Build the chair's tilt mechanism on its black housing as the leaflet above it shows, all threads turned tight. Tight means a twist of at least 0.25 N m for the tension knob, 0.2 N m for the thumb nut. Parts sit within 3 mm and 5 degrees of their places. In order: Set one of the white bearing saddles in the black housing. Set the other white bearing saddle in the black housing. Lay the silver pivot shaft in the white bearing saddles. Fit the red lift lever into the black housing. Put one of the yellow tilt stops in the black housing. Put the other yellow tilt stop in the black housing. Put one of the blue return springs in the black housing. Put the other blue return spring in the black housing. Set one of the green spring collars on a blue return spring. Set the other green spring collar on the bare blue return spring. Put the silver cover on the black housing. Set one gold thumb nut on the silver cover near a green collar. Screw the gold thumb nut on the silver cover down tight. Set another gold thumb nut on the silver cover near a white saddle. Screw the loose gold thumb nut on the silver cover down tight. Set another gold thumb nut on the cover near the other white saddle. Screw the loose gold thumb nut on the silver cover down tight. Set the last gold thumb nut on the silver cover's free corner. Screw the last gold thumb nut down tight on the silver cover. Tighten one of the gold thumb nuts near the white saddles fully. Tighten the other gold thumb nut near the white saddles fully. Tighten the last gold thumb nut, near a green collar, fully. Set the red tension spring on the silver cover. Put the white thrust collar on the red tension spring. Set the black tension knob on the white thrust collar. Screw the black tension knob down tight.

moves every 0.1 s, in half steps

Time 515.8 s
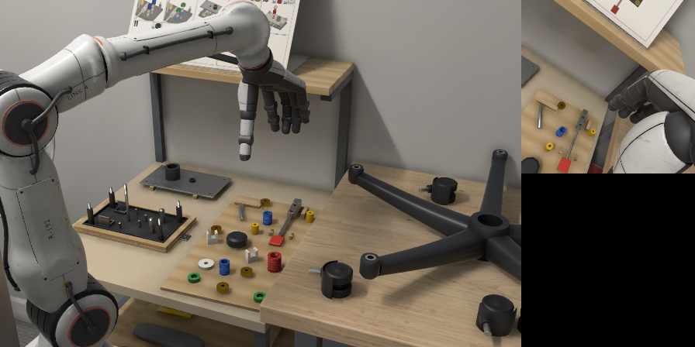C526 R503626552500600500543500590136t521485675i530648677m506649678r482650673l460647646e417576451

hold
B498504500
B493515500
B487529500
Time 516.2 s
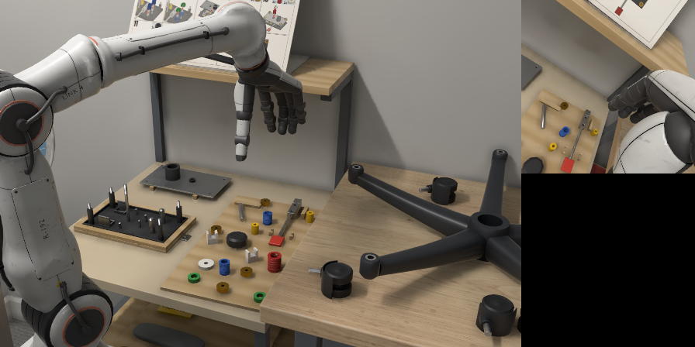C526 R499626552500600500543500590136t521485675i530648677m506649678r482650673l460647646e414576451

R493496499 B482541500
B479549499
B477552499
B478550500
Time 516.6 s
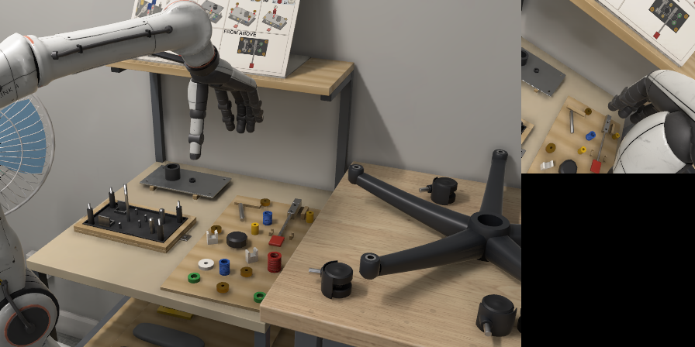C526 R475625552500600500543500590136t521485675i530648677m506649678r482650673l460647646e392576452

B481543500
B486533499
B492519500
hold
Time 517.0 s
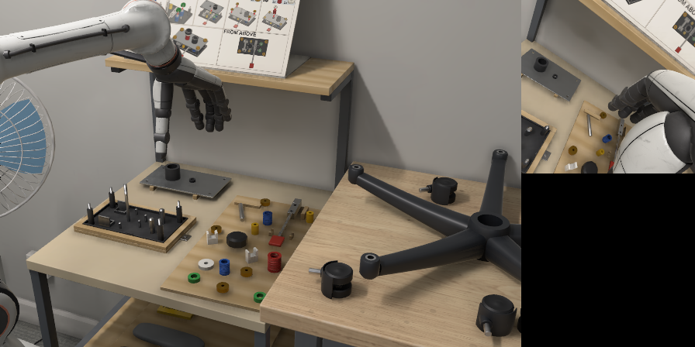C526 R461625553501600500543500590136t521484675i530648677m506649678r482650673l460647646e376576452

hold
hold
hold
hold
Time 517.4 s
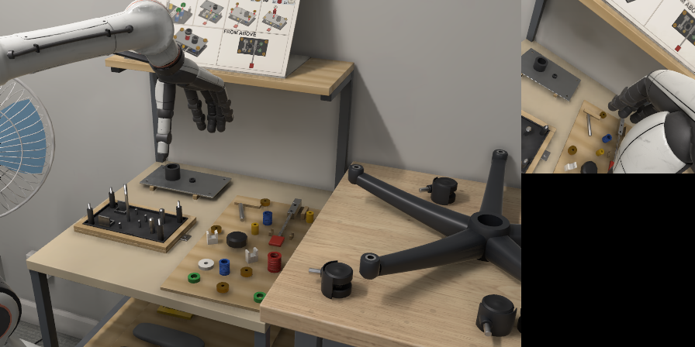C526 R463625553500600500543500590136t521484675i530648677m506649678r482650673l460647646e376576453

hold
hold
hold
Ri498500500m500482499r500493501l500499500
Ri495500500m500444486r500461498l502479508
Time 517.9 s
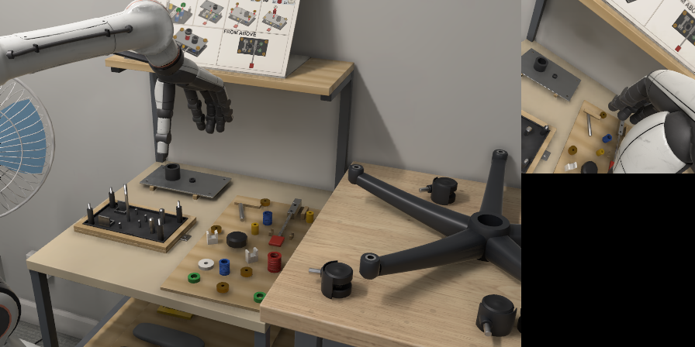C526 R462625553500600500543500590136t521485675i529648677m506635677r482644673l460645647e376576453

Ri493500499m502422452r502417467l507436502
Ri494500499m503440433r503421431l510414467
Rm503474448r502458429l506438435
Rr501492464l502479443
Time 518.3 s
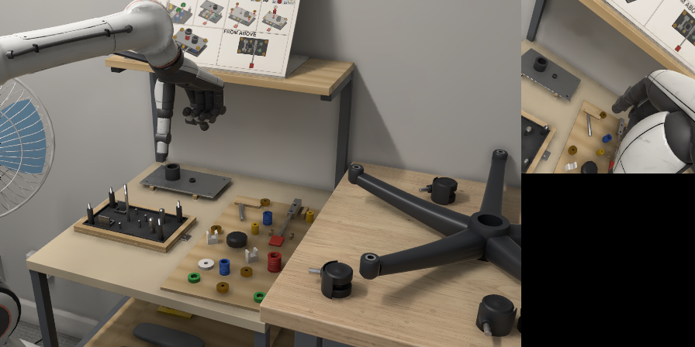C526 R462625553500600500543500590100t521484675i522648676m509562608r485556601l469553600e376576452

Rl500500473
Rr501500497l502500495
Rm500500499l501500497
hold
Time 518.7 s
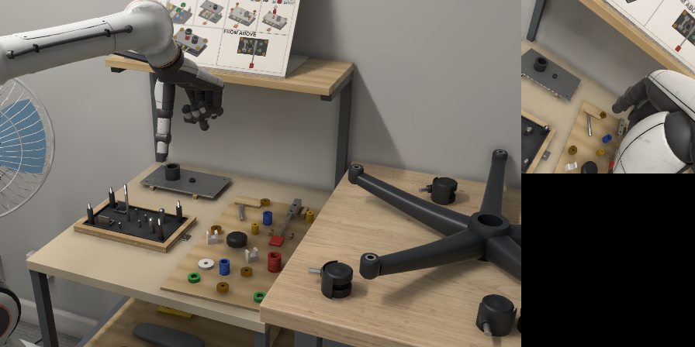C526 R462625553500600500543500590099t521484675i521648676m509562606r486556596l470554586e376576453

Rr500501498
Rr500501498l500501499
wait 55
R503516500500506500500t500501500i500495501
R506538502500512500500t500506501i500486502
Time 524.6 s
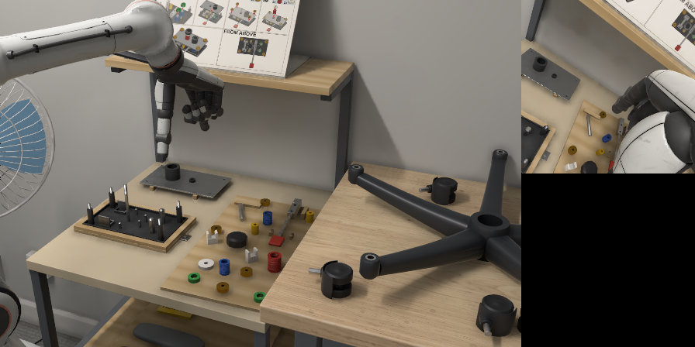C526 R463627553501600500544500590098t521485675i522647676m509562605r486557594l469556584e376576452

R510568506500526500500t500511502i500482502
R513588509500540500500t500515501i500485501
R512594508500548500500t500513500i500488500
R513584506501548498500t500510500i500489500
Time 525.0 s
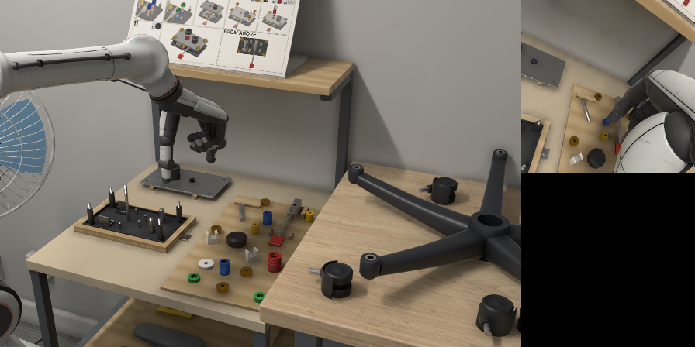C526 R465644555499600499566501575071t522501677i522626678m509562605r486557594l470556584e376576452

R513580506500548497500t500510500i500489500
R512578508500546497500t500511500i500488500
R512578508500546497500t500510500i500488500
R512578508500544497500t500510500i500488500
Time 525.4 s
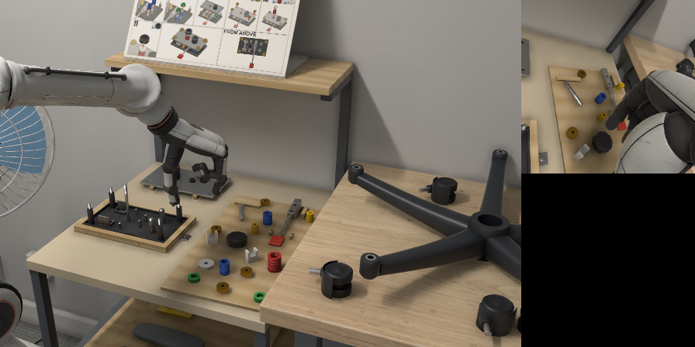C526 R468661556499600500588501547051t522514677i522610678m509562605r486557594l470556584e381575455

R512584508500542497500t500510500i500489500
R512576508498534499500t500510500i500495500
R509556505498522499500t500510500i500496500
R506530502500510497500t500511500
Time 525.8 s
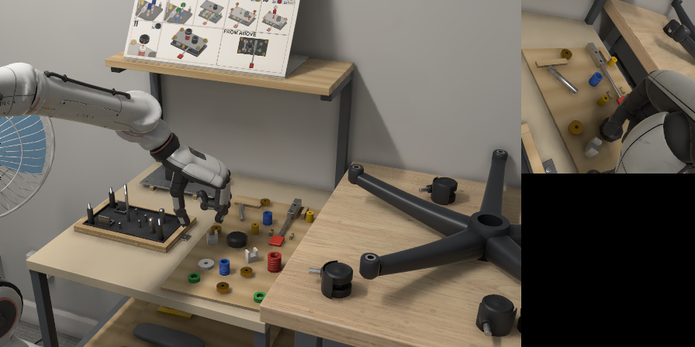C526 R470677558499600500597501524034t522526677i522601678m509562605r486557594l470556584e387575464

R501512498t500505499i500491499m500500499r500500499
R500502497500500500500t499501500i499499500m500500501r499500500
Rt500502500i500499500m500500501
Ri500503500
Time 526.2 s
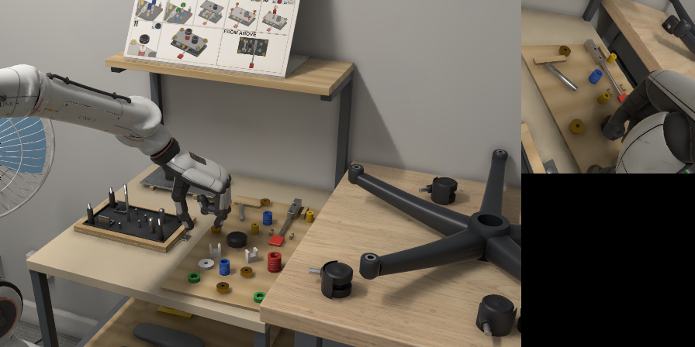C526 R470679558500600500597500523026t521532677i522597678m509561606r485557594l469556584e388575465

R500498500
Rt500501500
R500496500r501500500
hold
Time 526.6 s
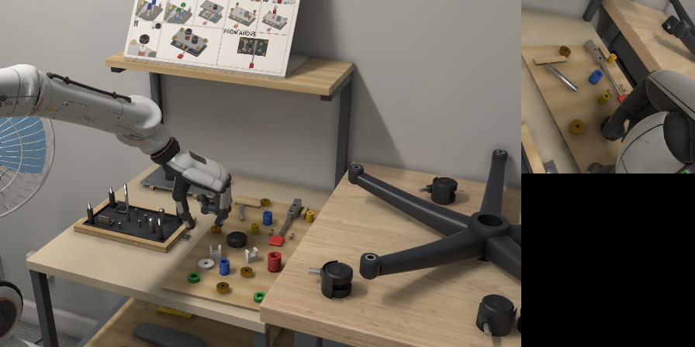C526 R471679558500600500597500523025t522534677i522598678m509562606r486557594l469556584e388575465

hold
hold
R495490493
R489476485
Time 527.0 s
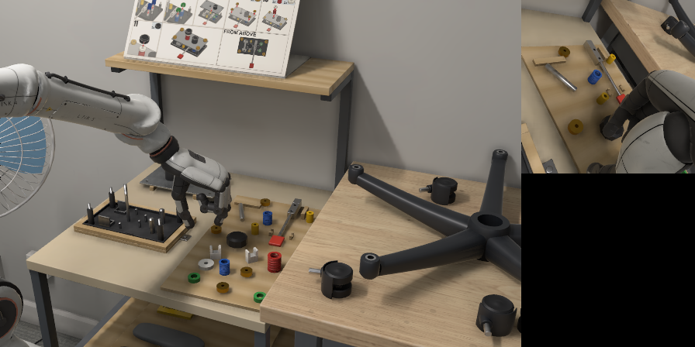C526 R470677558500600500597500523025t522534677i522598678m509562606r486557594l469556584e387575464

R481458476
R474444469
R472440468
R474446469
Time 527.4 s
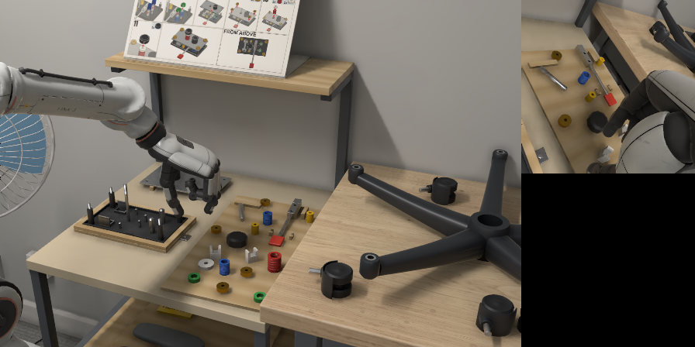C526 R465665551501600501597499523025t522534677i522598678m509562606r486557594l469556584e381575455

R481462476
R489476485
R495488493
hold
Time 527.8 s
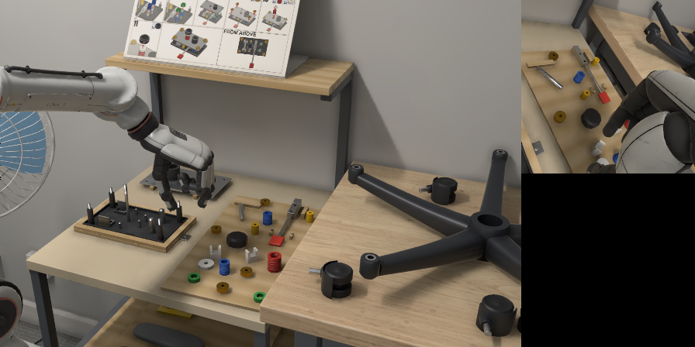C526 R462661549500600500597500523025t522534677i522598678m509562606r486557594l469556584e378576450

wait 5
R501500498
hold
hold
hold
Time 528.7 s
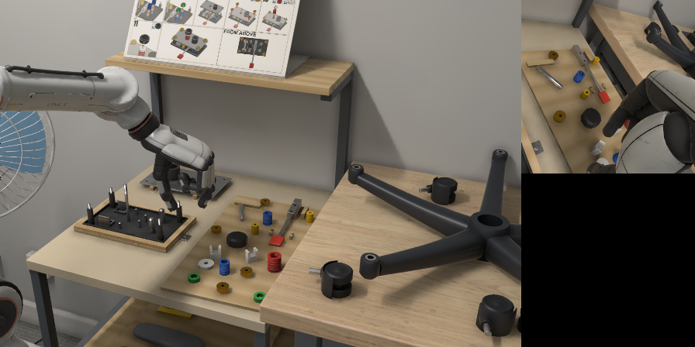C526 R463661549500600500597500523025t522534677i522598678m509562606r486557594l469556584e378576450

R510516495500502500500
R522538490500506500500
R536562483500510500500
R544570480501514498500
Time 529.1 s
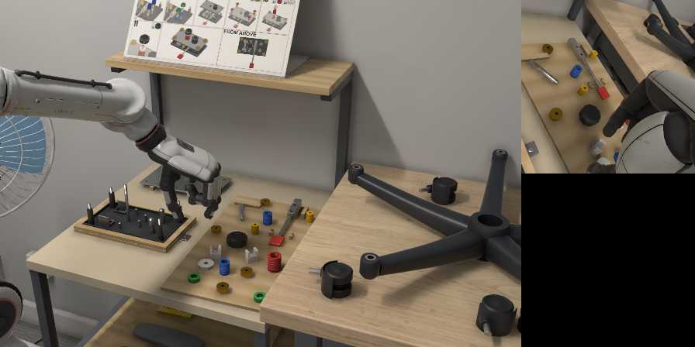C526 R467669547500600500598500519025t522534677i522598678m509562606r486557594l469556584e380575453

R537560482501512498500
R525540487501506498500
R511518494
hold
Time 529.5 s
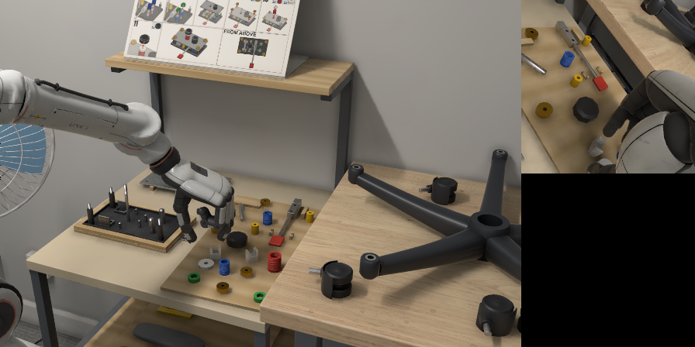C526 R473679544499600500599501513025t522534677i522598678m509562606r486557594l469556584e383575458

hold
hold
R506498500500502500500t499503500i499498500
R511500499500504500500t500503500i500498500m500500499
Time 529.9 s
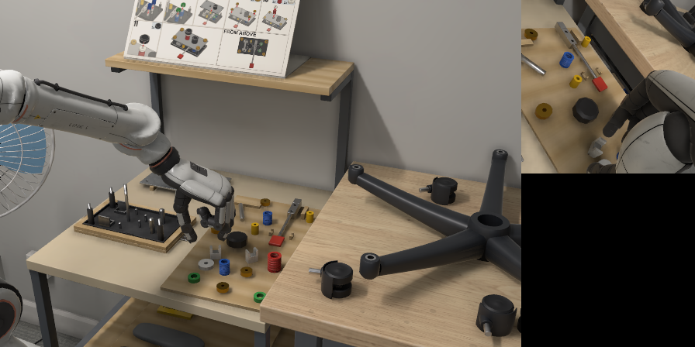C526 R473678544500600500599500513024t521535677i522598678m509562606r486557594l469556584e383575458

R517508499500506500500t501509498i501492498m500500496r499500497l501500498
R520516499498506499500t500502500i500498500m500501500r499500500l501500500
R513522501498504499500t499498500i499501500r500500501
R504524501t499496501i499503501m500500502
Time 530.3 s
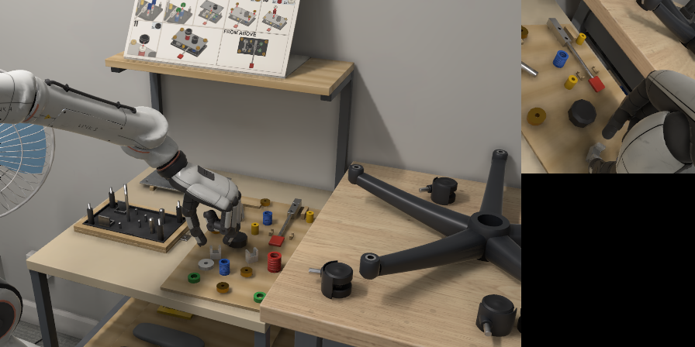C526 R477682544500600500600500509018t522539676i522595678m509562605r486557594l470556584e386575462

R500520500
R500512497
R500504497
hold
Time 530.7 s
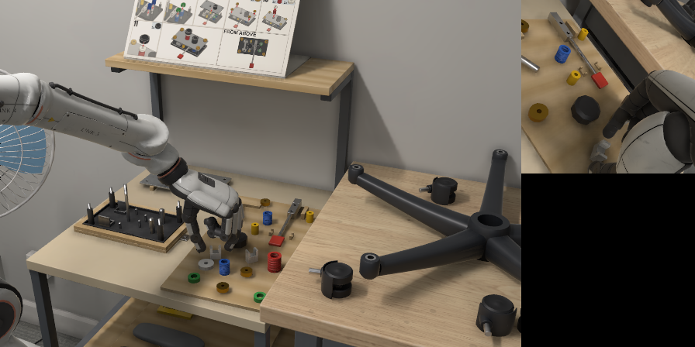C526 R477685544500600500600500509021t521537677i522597678m509562605r486557594l470556584e387575463

R500498500
Rt500504500i500497500
Rt500506500i500495500
Rt500506500i500495500
Rt500505500i500495500
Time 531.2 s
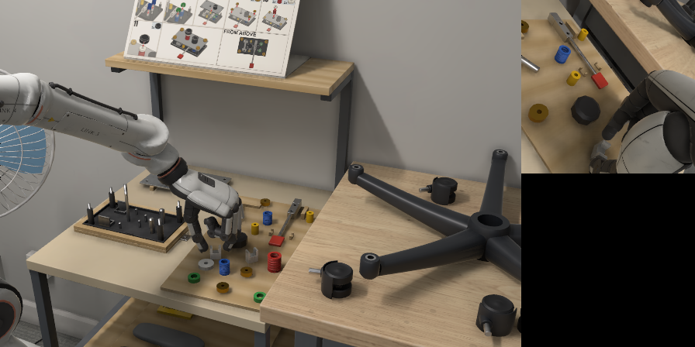C526 R477685544500600500600500509014t521542677i522592678m509562605r486557594l470556584e387575463

Rt500504500i500495500
Rt500504500i500495500
Rt500505500i500494500
Rt500503499i500496499
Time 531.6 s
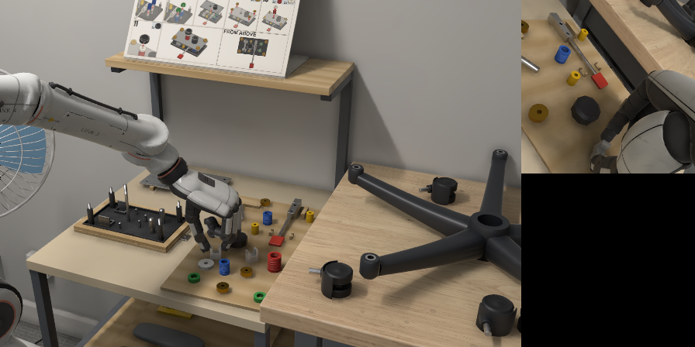C526 R477685544500600500600500509008t521546677i522588679m509562605r486557594l470556584e387575463

Rt501509497i502490497m500500497r500500497l500500498
Rt502516495i503484495m500499495r500500496l501500496
Rt502518494i503484494m500500495r500500496
Rt501518494i502483494m500500495r500500496l501501496
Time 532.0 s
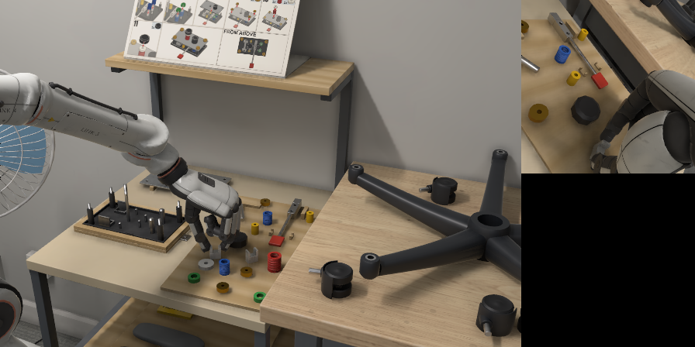C526 R477685544500600500600500509006t522547676i523587678m509562600r486557590l470556581e387575463

Rt501518495m500500495r500500496l501501496
Rm500500496r500500496
Rm500500496r500501496l500501497
R500498500m500500496r499501496l500501497
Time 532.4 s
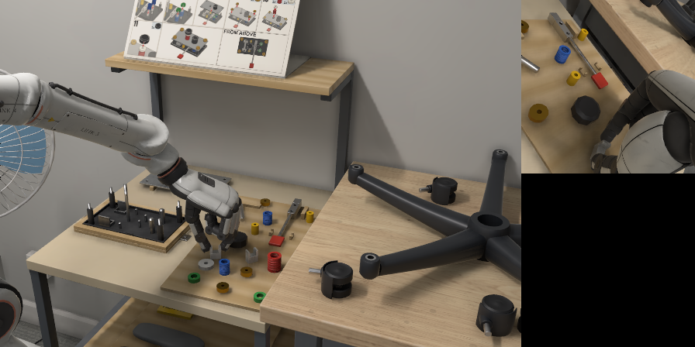C526 R477685544500600500600500509006t521547676i522586678m510562594r487557584l470557576e387575463

R500490500m500500496r499501496l500501497
R497480500m500501496r499501497l500501497
R485476508500490500500
R470476522500478500500m499502498r500502498l500501499
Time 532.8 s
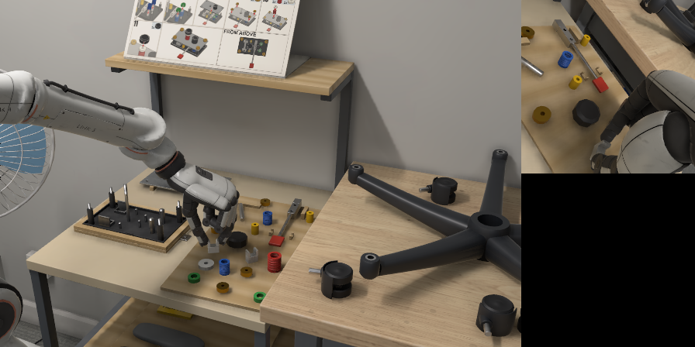C526 R475681546501600500599499514006t521547676i522587678m510563590r486558581l469559573e385575461

R455472533500460500500
R446464540499446502500
R443462541500440500500r499502499
R449466537502440501500
